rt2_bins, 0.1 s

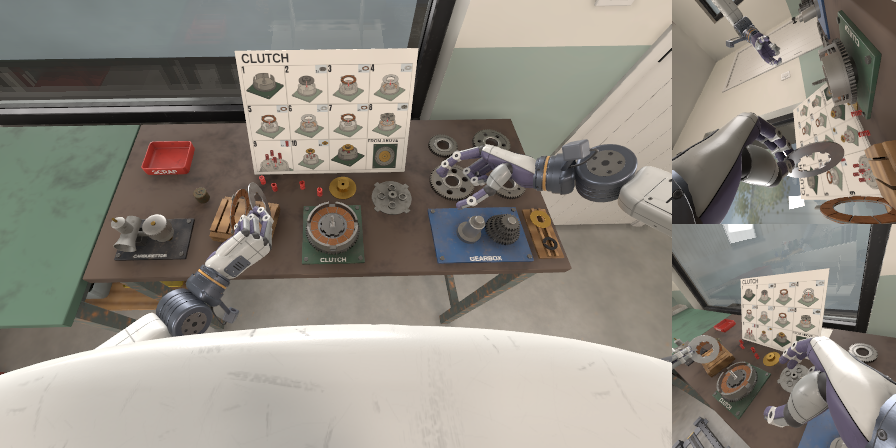R 456 -240 201, -19 74 -64, 97 25 0, 65, tips 15 7 125, 24 87 126, 6 87 126, -10 40 66, -21 39 60. L 430 155 150, 99 1 -12, -5 94 -33, 0, tips 15 -40 124, 23 -52 124, 6 -53 125, -10 -42 56, -22 -42 51. Base. Head -1 62. Camera 115 -2 692, 47 -1 -88, -2 -100 0

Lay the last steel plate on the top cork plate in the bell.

0 128 128 128 128 128 128 80 128 128 128 128 128 128 128 128 128 128 128 128 128 128 128 127 121 129 114 129 130 255 128 128 128 128 128 128 128 128 128 128 128 128 128 128 128 128 128 128 128 128
